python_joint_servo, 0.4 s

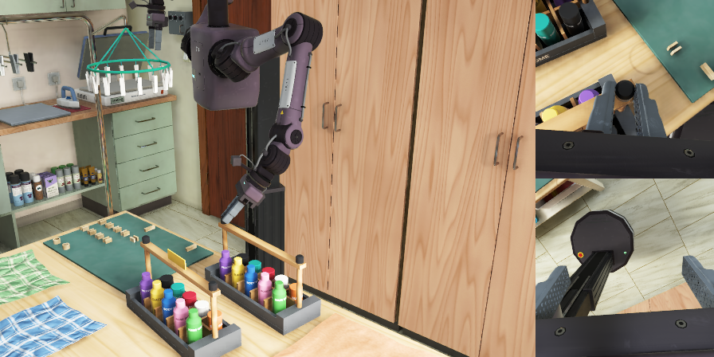R joints 46 142 13 140 -82 73 133, 221 -284 566, 12 6 -99, 2 -100 -6, 110. L joints 42 124 -116 110 18 24 -110, 212 551 193, 63 -14 -76, -22 -98 -1, 18. Torso joints 925. Base. Camera 637 1920 827, -35 -87 -34, -93 37 0
right.servo_j([0.801, 2.476, 0.220, 2.443, -1.424, 1.279, 2.325])
right.gripper.move(0.110)
left.servo_j([0.740, 2.173, -2.021, 1.915, 0.312, 0.415, -1.920])
left.gripper.move(0.018)
torso.move(0.925)
base.move(0.000, 0.000, 0.000)

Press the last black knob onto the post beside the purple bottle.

right.servo_j([0.791, 2.474, 0.235, 2.443, -1.415, 1.282, 2.342])
left.servo_j([0.774, 2.116, -2.071, 1.873, 0.328, 0.398, -1.924])
left.gripper.move(0.000)
